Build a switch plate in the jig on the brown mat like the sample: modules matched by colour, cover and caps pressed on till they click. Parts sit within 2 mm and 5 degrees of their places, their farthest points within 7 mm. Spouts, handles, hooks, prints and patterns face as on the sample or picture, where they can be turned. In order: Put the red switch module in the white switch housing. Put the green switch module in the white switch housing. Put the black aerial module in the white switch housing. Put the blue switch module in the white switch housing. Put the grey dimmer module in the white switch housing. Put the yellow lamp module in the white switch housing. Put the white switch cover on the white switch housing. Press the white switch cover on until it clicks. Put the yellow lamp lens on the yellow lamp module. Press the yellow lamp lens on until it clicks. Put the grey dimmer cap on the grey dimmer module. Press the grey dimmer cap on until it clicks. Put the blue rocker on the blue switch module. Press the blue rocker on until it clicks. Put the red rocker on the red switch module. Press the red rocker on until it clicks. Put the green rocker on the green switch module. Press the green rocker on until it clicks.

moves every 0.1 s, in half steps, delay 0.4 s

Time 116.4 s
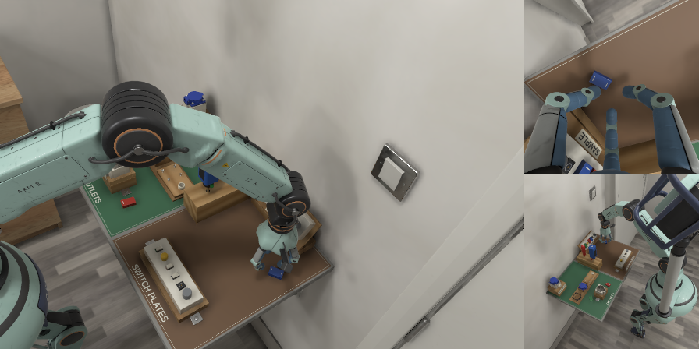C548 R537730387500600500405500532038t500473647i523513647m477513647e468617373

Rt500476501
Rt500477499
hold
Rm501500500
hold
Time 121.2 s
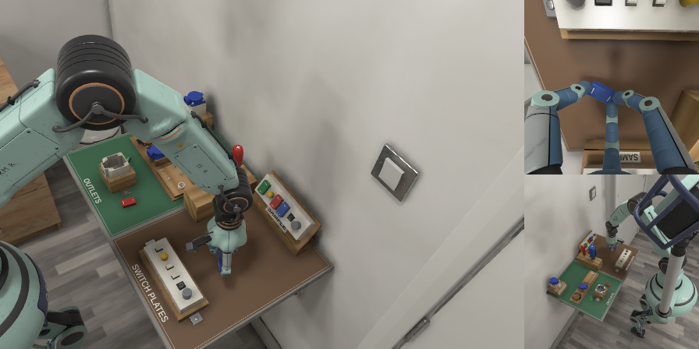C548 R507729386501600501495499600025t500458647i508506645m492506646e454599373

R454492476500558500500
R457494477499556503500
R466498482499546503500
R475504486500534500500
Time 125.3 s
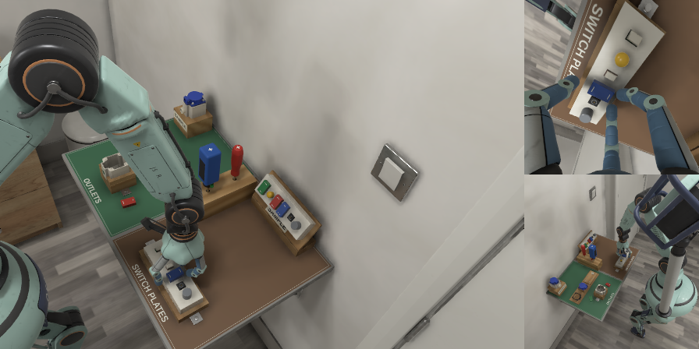C548 R485728375500600499581501559047t500440646i515509647m485509647e445589369

R527506522
R515512512
R504516503
R500514500
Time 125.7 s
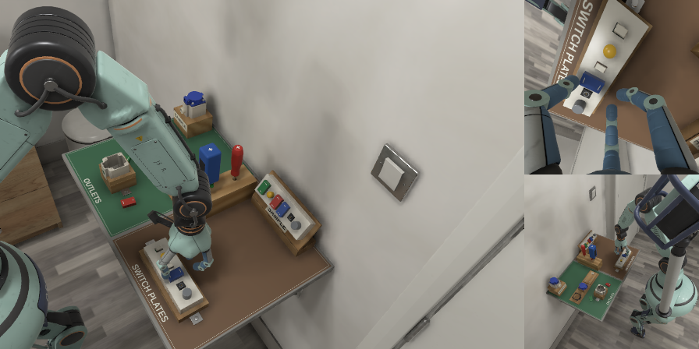C548 R489725379500600500581500559047t500440646i515509647m485509647e445590369

R500516500
R500518500t500501501
R497520499t500500502
R497520499t500501503
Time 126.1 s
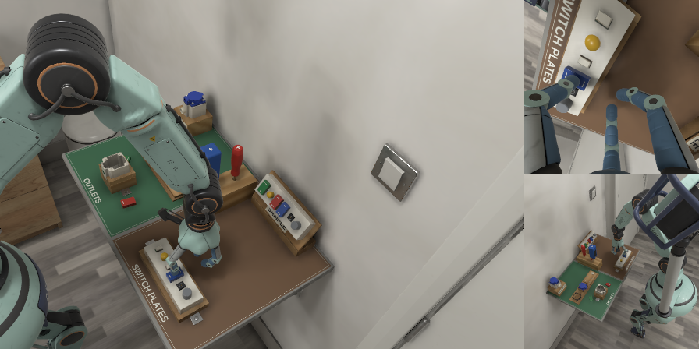C548 R493728382500600500581501559047t500440646i515509647m485509647e448592371

Rt500502504
hold
Rt500500502
Rt500498501
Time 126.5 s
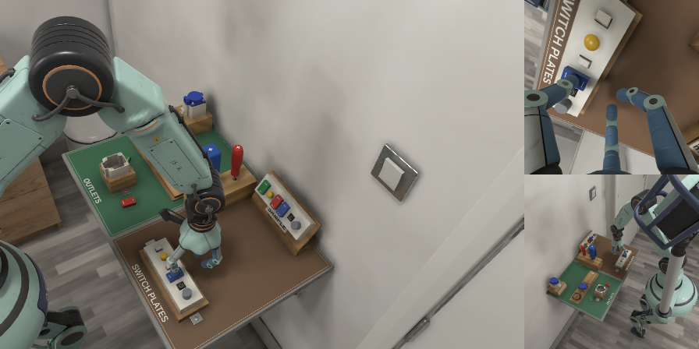C548 R493728382498600498581503559047t500440646i515509647m485509647e449594372

Rt500496499
R497520499t500494497
R497506499t500493496
R497488499t500493496
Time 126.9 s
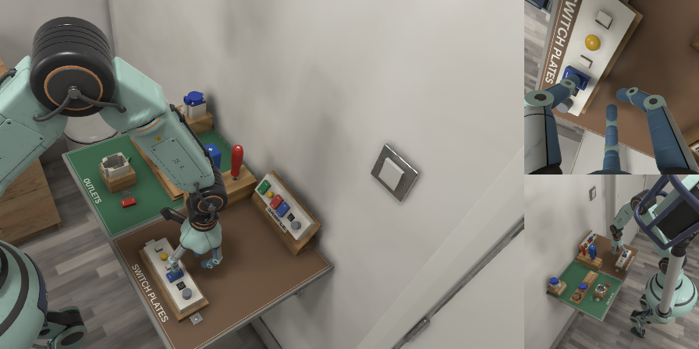C548 R493728381496600497581505559047t500440648i515509647m485509647e449594372

R496478502
R490476507504500495500t500503501
R477482525503502496500t500506503
R463488542t500507503
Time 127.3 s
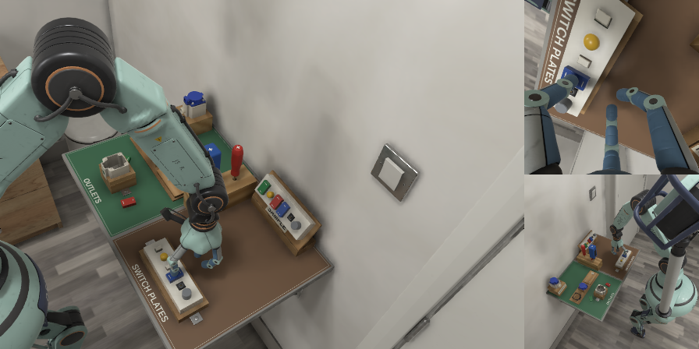C548 R493728381497600498581503559050t500435645i515509647m485509647e448593371

R448492556500504500500
R437494569500506500500
R434496572500506500500
R433498571501506502500
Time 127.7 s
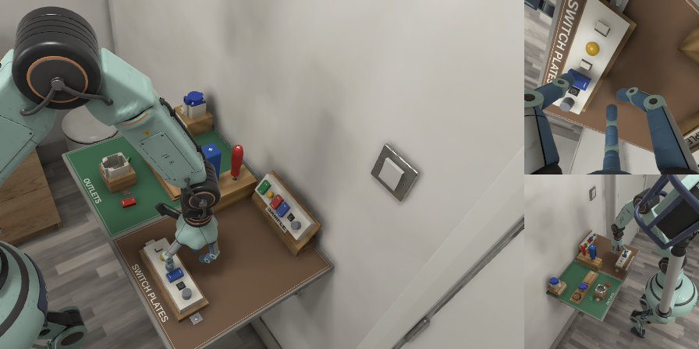C548 R490724385500600500581500558049t500437646i515509647m485509647e442589373

R433500571501506502500
R433502571501506502500
R433502571503506501500
R433504571503504501500
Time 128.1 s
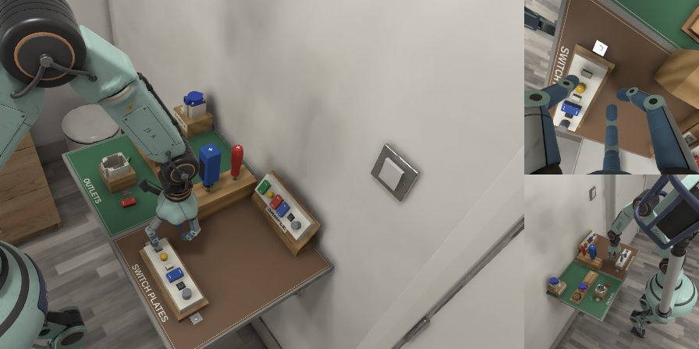C548 R476723400501600500584500555047t500440647i515509647m485509647e435586380

R437510569501506502500
R438514568
R446520557501504502500
R460524541500504500500
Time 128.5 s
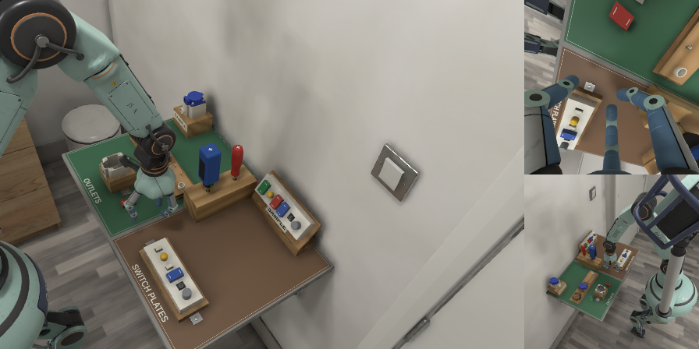C548 R461723416501600500586499551047t500440647i515509647m485509647e429586387

R476524524
R490520512
R497512504503500501500
hold
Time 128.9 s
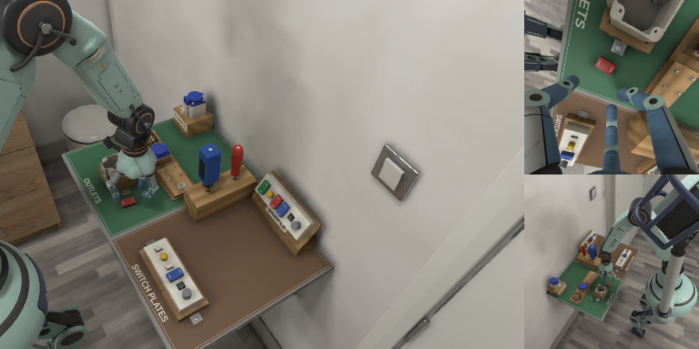C548 R449727430500600500588500548047t500440647i515509647m485509647e426589396

hold
hold
hold
R500508500
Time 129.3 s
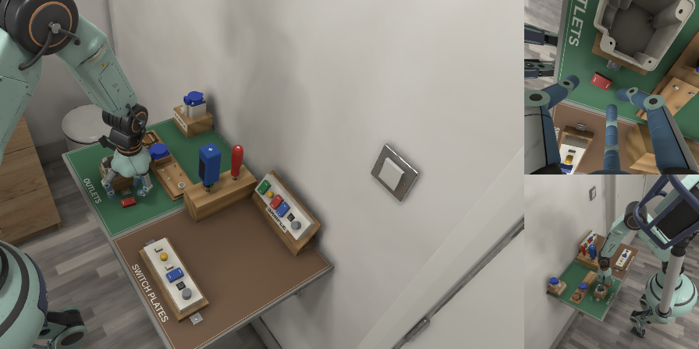C548 R447730432500600500588500547047t500440647i515509647m485509647e426590398

R501520502500502500500
R503530501
R502534499
R502532499
R500526500
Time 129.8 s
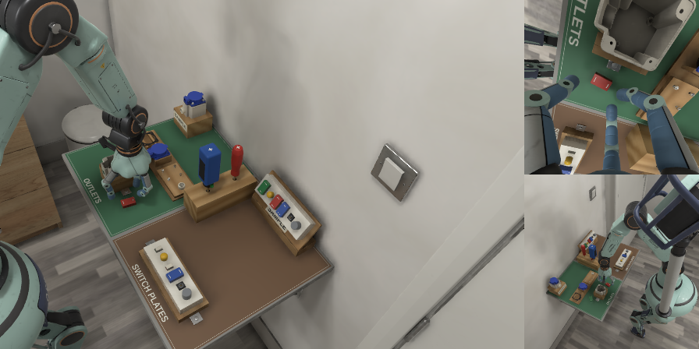C548 R447731432500600500588500547047t500440647i515509647m485509647e427592399

R500516500
R500510500
hold
hold
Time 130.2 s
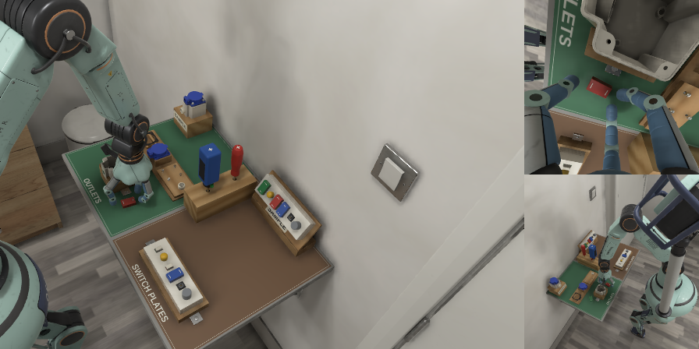C548 R447738432500600500588500547047t500440647i515509647m485509647e430596403

hold
Rt500519500i494496500m507496500
hold
hold
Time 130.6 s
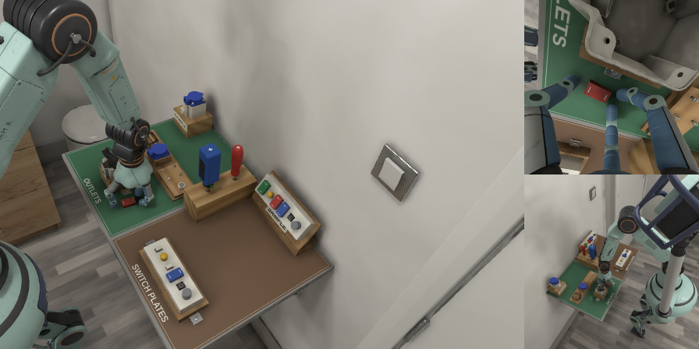C548 R447740432500600500588500547047t500440647i515509647m485509647e431597404

hold
Rt500504499i497498499m502498499
Rt500506499i496497499m503497498
Rt500508499i494496498m504496497
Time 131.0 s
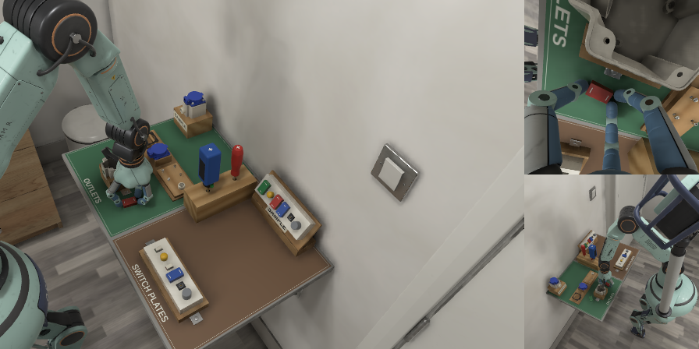C548 R447740432500600500588500547030t500456647i511506647m489506647e431597404

Rt500509499m505495497
Rt500510498i494494496m506494496
Rt500510498m506493496
hold
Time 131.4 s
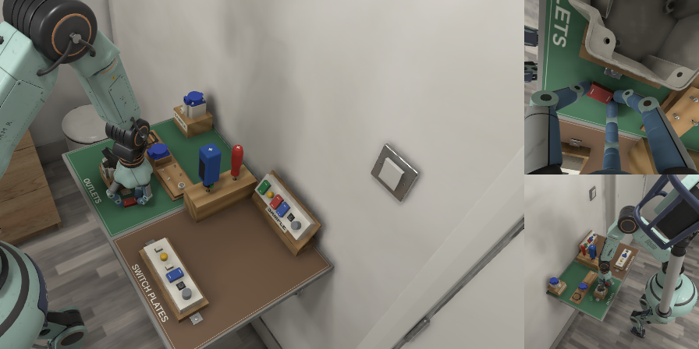C548 R447740432500600500588500547027t500457647i509506647m491506647e431597404

hold
R499486498
R501468497
R505446488
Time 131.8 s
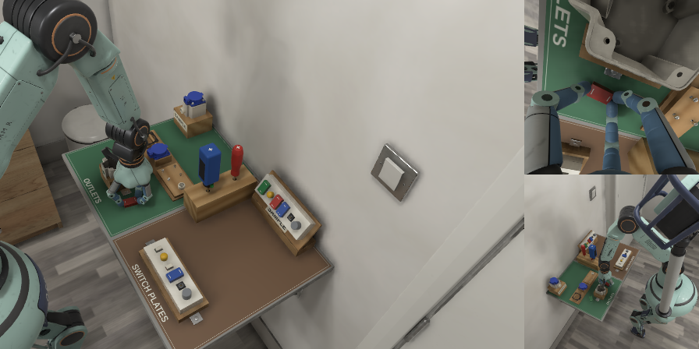C548 R447740432500600500588500547025t500458647i508506647m491505647e431597404

R511432474498498501500
R523436452498496501500
R530450433500496500500
R536468418500496500500
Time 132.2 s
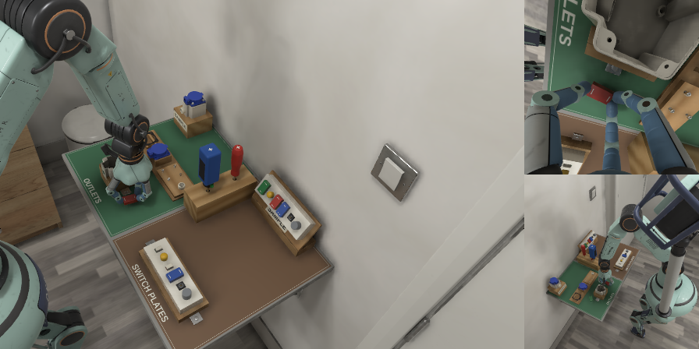C548 R448733431500600501588499547025t500458647i508506647m491505647e428592399

R541484409498494501500
R544494407498494501500
R547500408499494498500
R553502412499494498500
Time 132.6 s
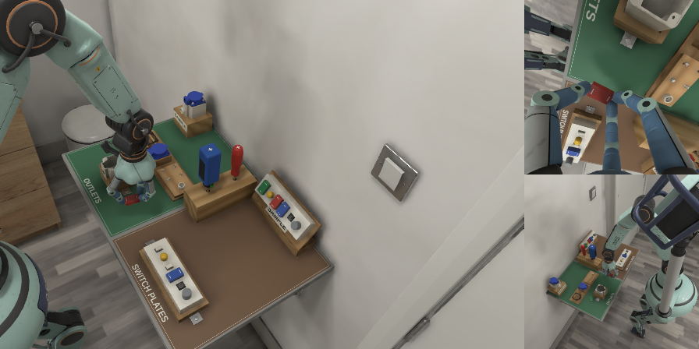C548 R454722417500600501587500549025t500458647i508506647m491505647e426583386

R558502416497494499500
R565502426497494499500
R571506436498494501500
R562516454
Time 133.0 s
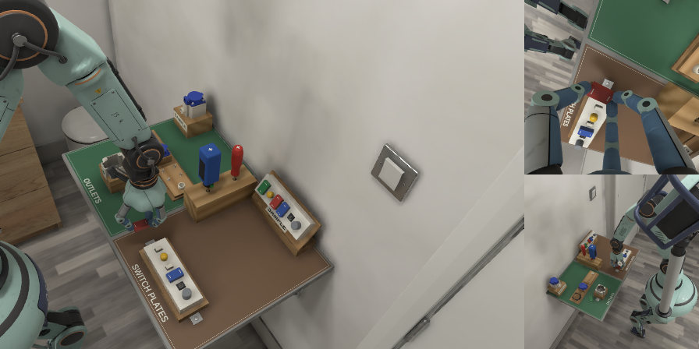C548 R462721399500600501585500553025t500458647i508506647m491505647e428582378

R545526470499496498500
R525528483
R507522496
R503512501
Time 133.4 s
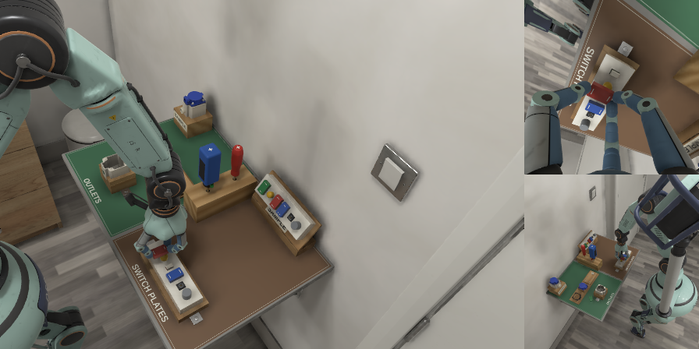C548 R476722384499600501582500557025t500458647i508506647m491505647e435583371

R500504500
hold
hold
hold
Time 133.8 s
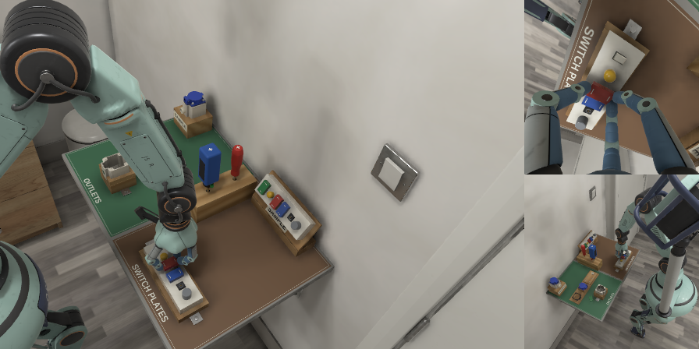C548 R481728381500600500582500558025t500458647i508506647m491505647e442588371

R500502500500498500500
R500504500
R500506500498498501500
hold
R500504500
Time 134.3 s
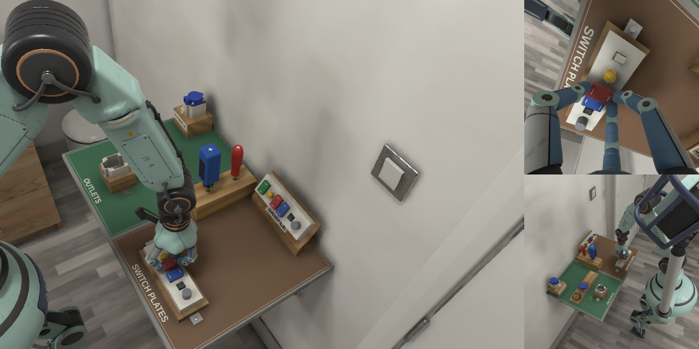C548 R481728381500600500581500558025t500458647i508506647m491505647e442588371

R500506500
hold
R500502500
hold
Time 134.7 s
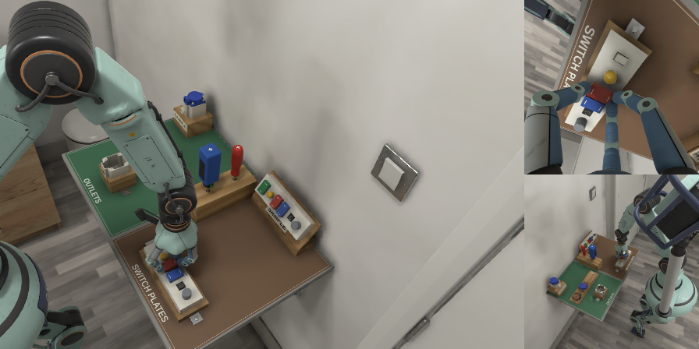C548 R481728381500600499581501559025t500458647i508506647m491505647e443589371

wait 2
Rt500478500i508505500m492504500
Rt500472498
Rt500473497i508505499m492505499
Rt500486497i506503500m495503500
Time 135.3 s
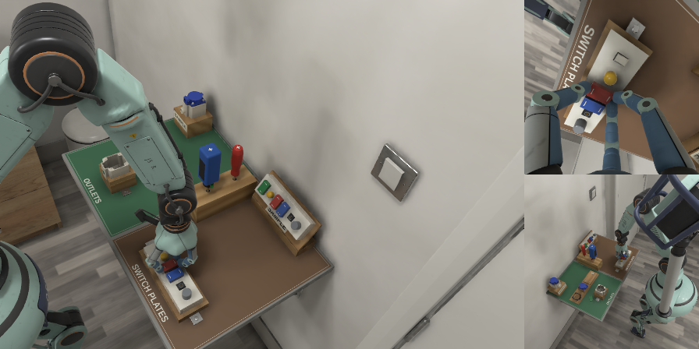C548 R481729381500600499581501559025t500458647i508506647m491505647e443589372

Rt500502500i502500500m499501500
Rt500508502i500499501m501499501
Rt500509502
Rt500506501i499499500
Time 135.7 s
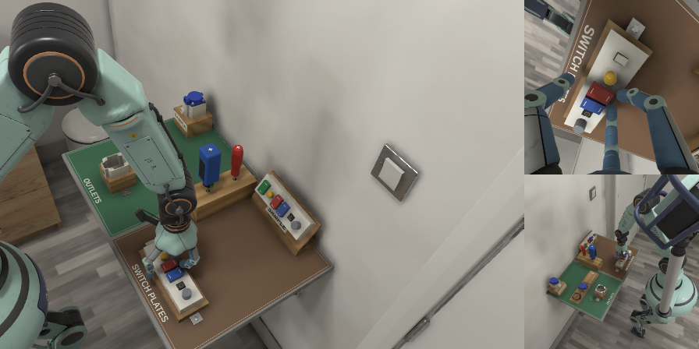C548 R481729381500600499581501559055t500430645i515510646m484509646e443589372

hold
hold
R500496500
R500490500
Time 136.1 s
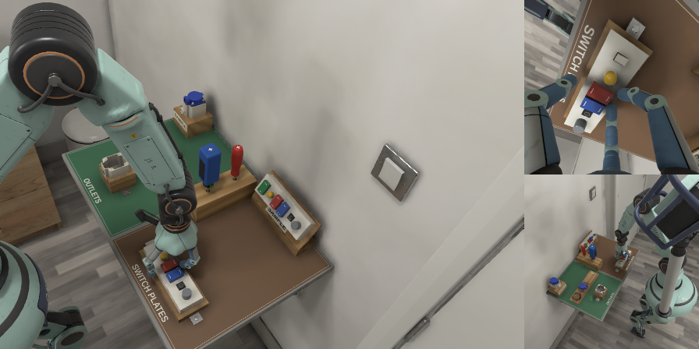C548 R481729381500600499581501559048t500439646i515509647m485509647e443589372

R504486503
R511484508
R524488517
R535494525
R535502525
